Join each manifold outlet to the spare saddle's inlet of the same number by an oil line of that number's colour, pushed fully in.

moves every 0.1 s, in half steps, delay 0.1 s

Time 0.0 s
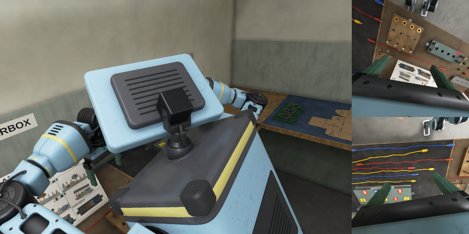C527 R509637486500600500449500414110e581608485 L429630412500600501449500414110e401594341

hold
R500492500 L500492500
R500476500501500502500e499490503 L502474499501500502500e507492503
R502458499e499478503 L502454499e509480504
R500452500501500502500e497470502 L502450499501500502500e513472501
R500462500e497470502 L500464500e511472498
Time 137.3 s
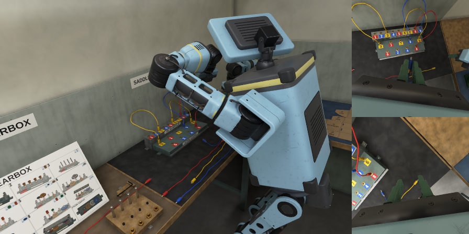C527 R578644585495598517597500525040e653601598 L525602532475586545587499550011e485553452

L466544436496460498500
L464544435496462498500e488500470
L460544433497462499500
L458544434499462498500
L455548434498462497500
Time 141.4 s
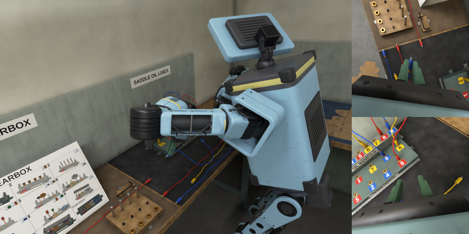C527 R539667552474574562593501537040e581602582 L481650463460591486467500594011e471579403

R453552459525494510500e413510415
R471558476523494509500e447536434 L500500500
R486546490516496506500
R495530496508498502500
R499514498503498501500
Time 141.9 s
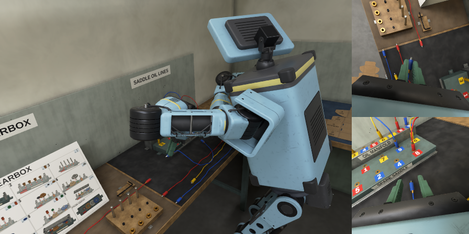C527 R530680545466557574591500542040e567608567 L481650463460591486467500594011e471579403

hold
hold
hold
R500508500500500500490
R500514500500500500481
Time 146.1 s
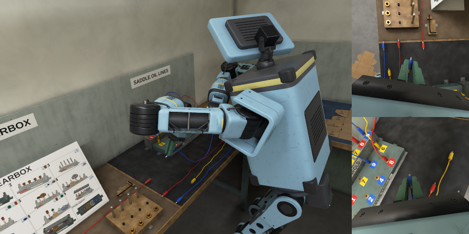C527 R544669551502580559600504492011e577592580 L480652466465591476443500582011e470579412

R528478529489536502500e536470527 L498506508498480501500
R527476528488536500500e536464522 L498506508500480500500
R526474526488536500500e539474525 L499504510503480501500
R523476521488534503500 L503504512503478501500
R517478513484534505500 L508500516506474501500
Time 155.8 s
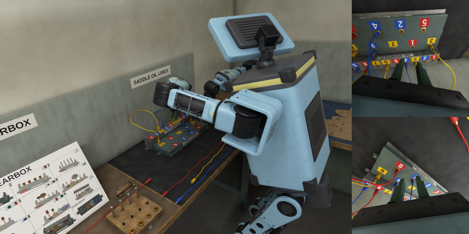C527 R531663565473596507526514405028e613596599 L488651548467593513417478448034e484580469

R555502501516486469503 L537496417468522494503
R557508500516486469500 L536496415467522497500
R561516499517486470500 L536500415466522495500
R561520499517486470500 L535502416466520495500
R561518499517488470503 L532504416466520495503e497486488
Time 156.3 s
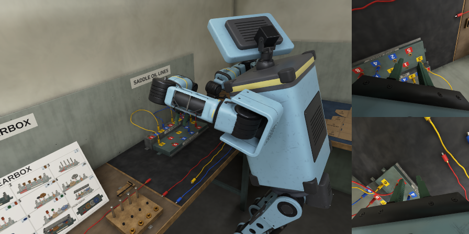C527 R547665565498598520543519412031e609592598 L498649526471595492409470473037e481576464

R561516499517488470500 L526510415466522495500
R561516499517486470500 L522516415466522495500
R561518499516486469500 L517526415466520495500
R559516500516486469503 L513528416469520496500
R561514499516488469500 L511530417469522496500
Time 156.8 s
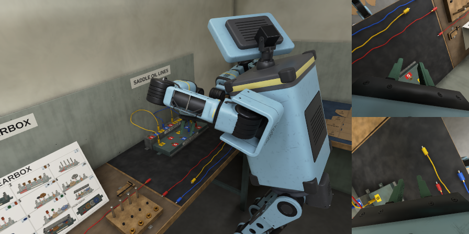C527 R563669565520591536559518422037e604592596 L503654503470591470405469501040e479576460

R561512499517488470500e472502489 L511532417468522494500
R559512500517486470500 L510532418466520495500e494516499
R557512500517486470500 L509532416467520497500e496516500
R551516498515488471500 L510530418469522496500e499520503
R542518499514488474503e461510480 L508530419469520496500
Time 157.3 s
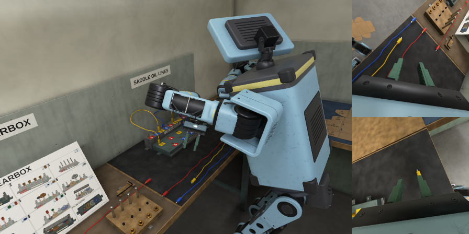C527 R579673565538576553572511432037e597595593 L506663481465580451407477529040e478581460

R530524502514488474500e450506473 L506530420469520496500
R518530503513490475500e448518471 L509534421468522494500
R508530502510492479500 L505534433469520496500
R504530502510492482500 L504538447470518498500
R502524503508494486500 L503542467475516497500
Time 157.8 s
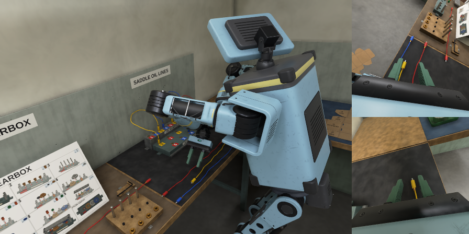C527 R584680566547560565580503440040e585600586 L507672462457565437414491550040e479591463

R500518500505496492500 L500544481479516497500
R500508500502498496500 L499536491485512498500
L501526497490506499500
L500514500494502499500
hold
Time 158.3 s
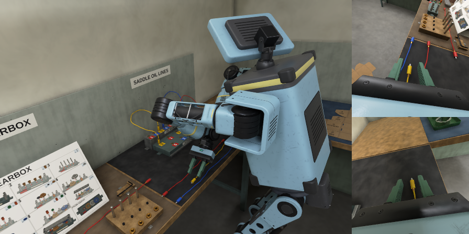C527 R584682566548557567581501442040e583602584 L507680460452557433418499558040e481599467

hold
R500506500500500500491 L499506503500500500491
R503510501500500500481 L499512506500500500481
R504514502 L497518507
R502514503500500500494 L496520505503502501497
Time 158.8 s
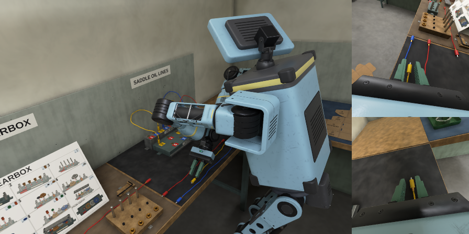C527 R584683566548557567581501442021e583604584 L507682461452557433419500558021e482601468

R501520502 L498524501
R502522499 L500524500500500500500
R502522499 L500522500
R500518500 L501518502
R500512500 L500512500
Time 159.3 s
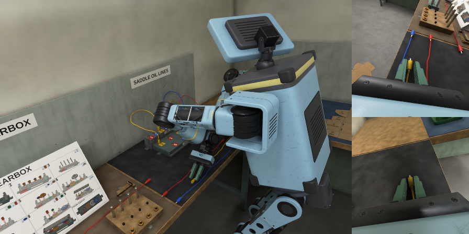C527 R584689566548557567581501441020e583607583 L507688461452557434419500558020e483605469

L500504500
hold
R500500500500500500480 L500500500500500500480
hold
hold
hold
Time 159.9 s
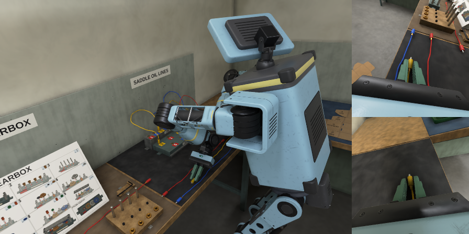C527 R584689567548557567581501442020e583608583 L507689461452557434419500559012e483606469

hold
hold
R500498500 L500498500
R498490497 L501490502
R495480496498500501500 L503480505502500499500e500480504
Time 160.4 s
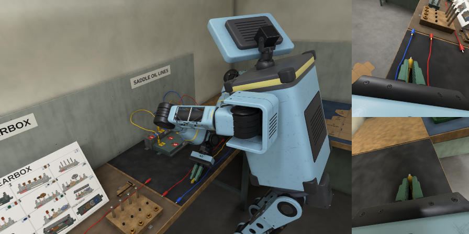C527 R584688566548557567581501442012e583607583 L507688461452557434419500559012e483605469

R491468489493500504500 L508468512507500496500
R489462483488500508500 L513460517509500492500
R487462480486500511500 L516462521514500489500
R487470480486500511500 L515470519516500488500
R489478483486500509500 L510480515514500491500
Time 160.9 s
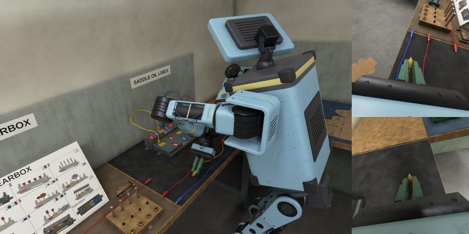C527 R581680562543567561581501442012e586600587 L510679465456567440419500559012e481596466

R494486490492500505500 L506488510508500495500
R495494496 L504494507
R499500498498500501500
R500500500 L500500500
hold
